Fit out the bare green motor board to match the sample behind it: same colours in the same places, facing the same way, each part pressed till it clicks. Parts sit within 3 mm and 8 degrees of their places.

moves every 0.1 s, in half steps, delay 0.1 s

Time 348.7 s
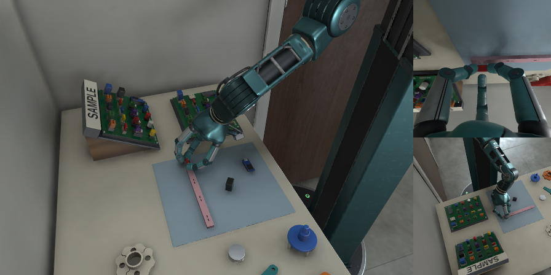C542 R489644388444580480487467406016t500482652i516509653m490506650e568560414

R500504500i494499498
R500504500i494499498
Ri494499498
Ri494499498
R501504502i494499498
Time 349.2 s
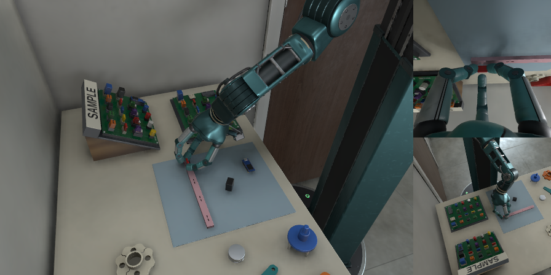C542 R489645388444580480487467406015t500482652i516509653m490506650e567560414

Ri494499498
Ri494499498
Ri494499498
Ri494499498
Ri494499498
Ri494499498
Ri494499498
R500500500i494499498
R501498502i494499498
Ri494499498
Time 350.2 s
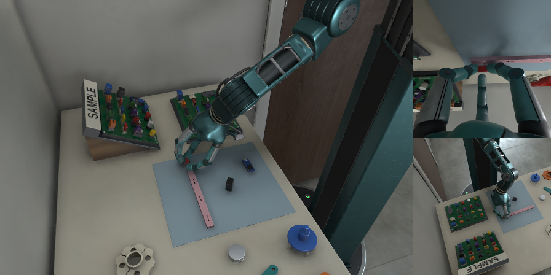C542 R489644388444580480487467406016t500482652i516509653m490506650e568560414

R501498502i494499498
Ri494499498
R503500501i494499498
Ri494499498
Ri494499498
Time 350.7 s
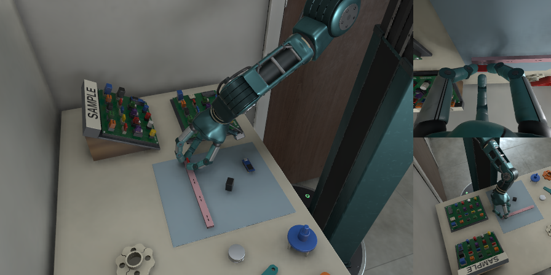C542 R490644388444580480487468406016t500482652i516509653m490506650e568560415

Ri494499498
Ri494499498
Ri494499498
Ri494499498
Ri494499498
Ri494499498
Ri494499498
Ri494499498
R500502500i494499498
R500504500i494499498
Ri494499498
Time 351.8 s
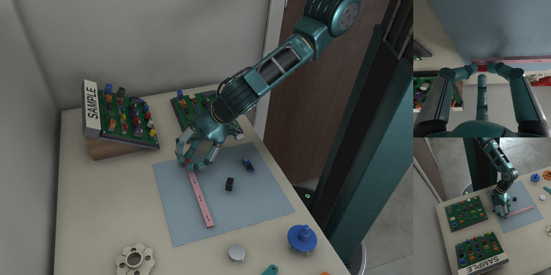C542 R490645388444580480487467406016t500482652i516509653m490506650e568560415

R500502500i494499498
R500502500i494499498
Ri494499498
Ri494499498
Ri494499498
Ri494499498
Ri494499498
Ri494499498
Ri494499498
Ri494499498
Ri494499498
R500502500i494499498
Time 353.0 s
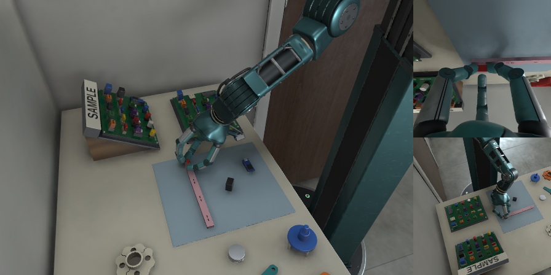C542 R490645388444580480487468406016t500482652i516509653m490506650e568560414

Ri494499498
Ri494499498
Ri494499498
Ri494499498
R500502500i494499498
Rt500502499i495499498
Rt500501500i498500500
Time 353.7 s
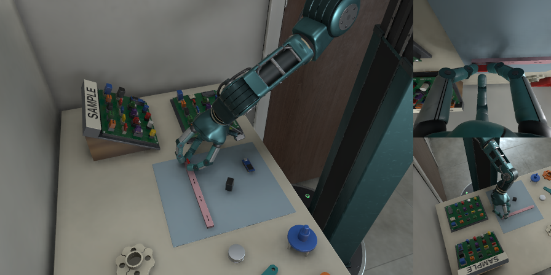C542 R490645388444580480487468406016t500483652i516510653m490506650e568560414

Rt500499500i501500500
Rt500498500i501501500m499501500
Rt500497500i502501499m498501500
Rt500496500i502501500m497502500
R500502500t500495501i503502500m496502500
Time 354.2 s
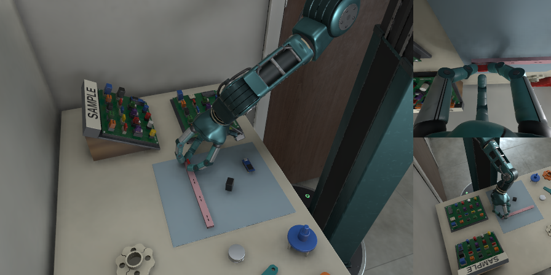C542 R490645388444580480487468406018t500482652i518511653m489507650e568560414

Rt500495501i503502500
Rt500494501i504503500
R500500500t500493501
R500496500t500493502i504502501
R501492502t500494502i502501501
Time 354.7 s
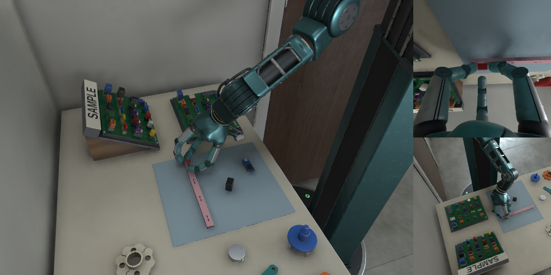C542 R490645388444580480487467406026t500478651i522513652m485509650e568560414

R501490502i499500500
R500486500t500499501i498499500m498501501
R499484498t500503500m496502501
Ri498499500m496503502
Rt500503499
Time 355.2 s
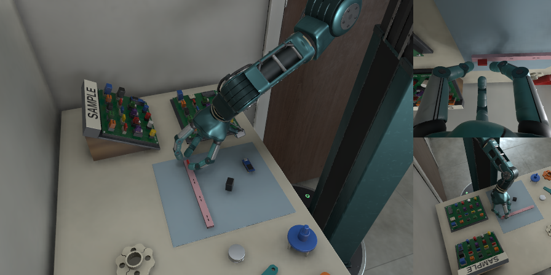C542 R490642388444580480487468406030t500475653i521512653m482510651e569560415

Rm498501501
hold
Rm499501500
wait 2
R500490500507500492500i498499499m501499500
R500482500512498481500t500506498i491495496m508495497
R496476498514498469500t500502500i498499500m502499500
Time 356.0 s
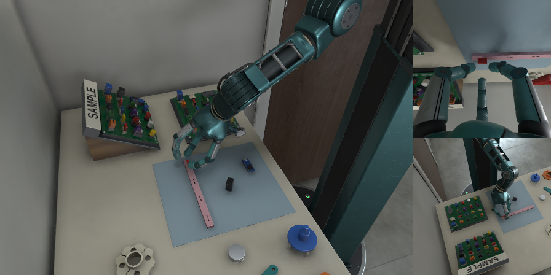C542 R490640388447583482486471405029t500477652i519511652m481511652e568560414

R496480498513500463500t500504501i497499501m503498501
R495486499508500474500t500502501
Rt500509497i489494495m511493495
R503500501501500497500t500501500i499499500m501500500
hold
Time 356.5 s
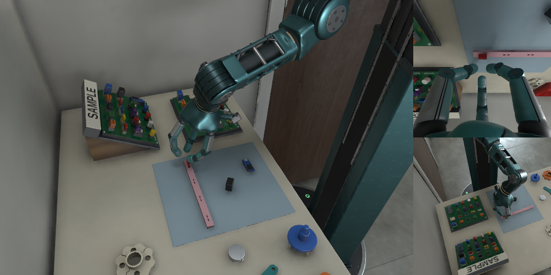C542 R490638388464593489482481403010t500485651i511507650m489506650e561559410

hold
R500490500508480498500t500501501i501501501m499501501
R499482498518460495500t500503499i496498498m504498498
R500482496524442493500t500501500i499500500m501500500
R500490496526434492500
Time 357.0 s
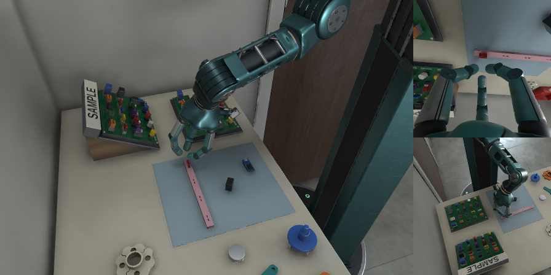C542 R490635388469594490499489401013t500485652i513507651m487507652e561559410

R502498496525430491500
R501500495524430489500
R501500495521428488500
R500498496518428487500
R501500497515428487500
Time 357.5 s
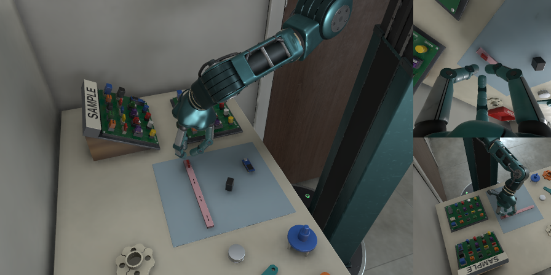C542 R491634386483598494558505419015t500484652i513508652m487508652e563560411

R501500495514428488500
R502500496511430487500
R501502497509434488500
R499510498506448490500
R499516498502464492500
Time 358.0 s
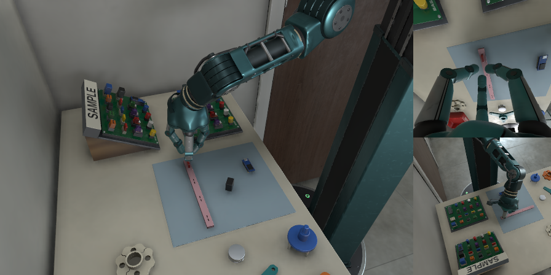C542 R491635385497600499594502467015t500484652i513508652m486508652e564560413

R502514499501482495500
R502508499
R502504499
hold
hold
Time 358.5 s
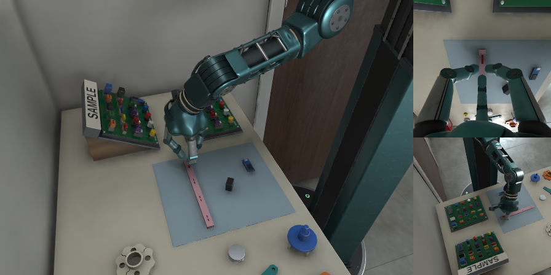C542 R491637385500600500598500478015t500484652i513508652m486508652e563560412

hold
R499516505
R499530510
R499534510
R498528504
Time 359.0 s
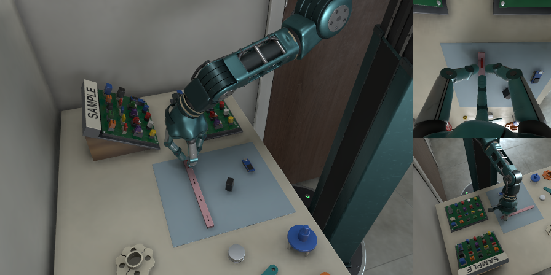C542 R491642387501600500598499478015t500484652i513508652m486508652e562560412

R498524501
R500520500
R502512499
hold
hold
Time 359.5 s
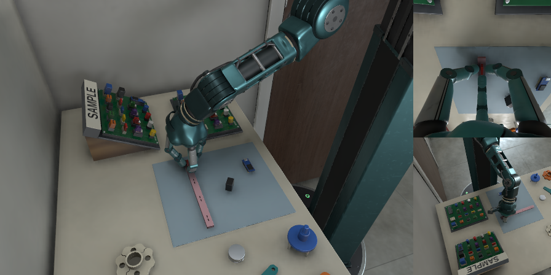C542 R491646387500600500598500478015t500484652i513508652m486508652e560559411

R500500500t500503500i498499500m502499500
Rt500505500i496498500m504498500
Rt500505500m504497500
Rt500505500i496498500m505497500
Rt500505500i496498500m505497500
Rt500501500i499500500m501499500
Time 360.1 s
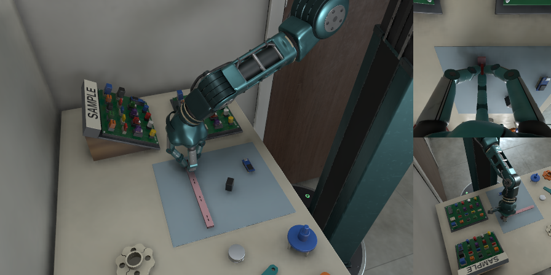C542 R491646387500600500598500478006t500489653i510506653m490505653e560559411

Rt500504498i495497497m505497497
Rt500507495i491495494m509495494
Rt500509495i489493493m511494493
Rt500509495
hold
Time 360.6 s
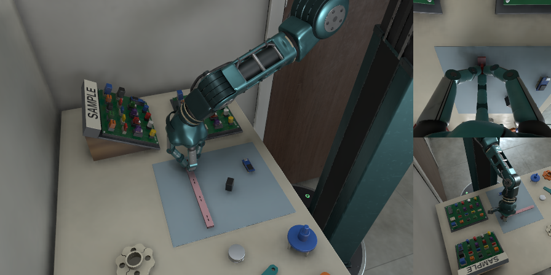C542 R491646387500600500598500478003t500490652i509505652m492505652e560559411

hold
R501468506t500514492i483490488m517491488
R504438516t500521487i475485480m525486480
R515432547502498499500t500522486i474485479m526485479
R526450577504496495500
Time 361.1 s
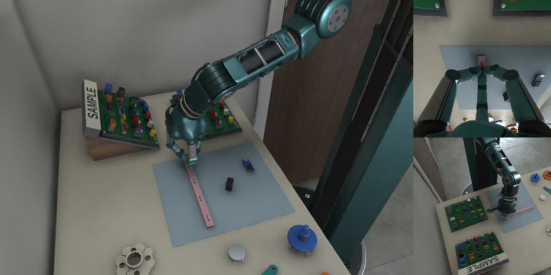C542 R492638389500600500598500478001t500491652i508505651m493504651e566560414

R532472597505496493500
R533490603505498493500
R533502603507500492500
R530506593508502493500
R523516570
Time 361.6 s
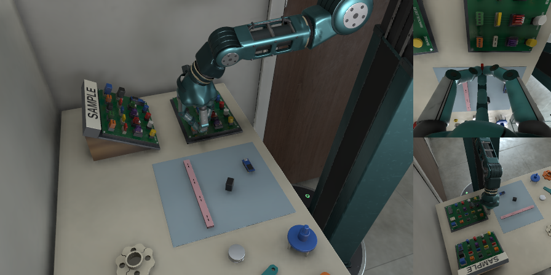C542 R500634413506600504598495480000t500491652i508505651m494504651e578560417

R513526543503502498500
R506524519
R501512506
Ri474484480m524486481
hold
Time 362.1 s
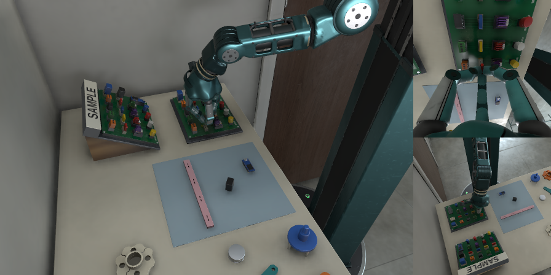C542 R502638421508600506598494479000t500491652i508505651m494504651e578560417

hold
R500504500496500509500
R500510500495500519500i475484479
R503512501496500516500
R502510499i475484479
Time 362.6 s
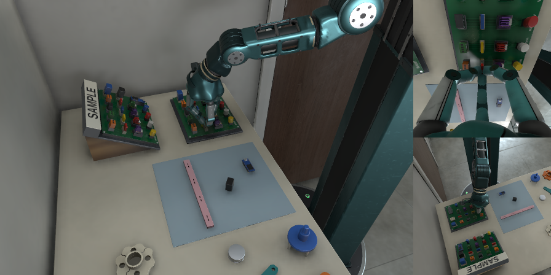C542 R502639421499600503598502479000t500491652i508505651m494504651e582559417

R500506500i475484479
Ri475484479
Ri475484479
Ri475484479
Ri475484479
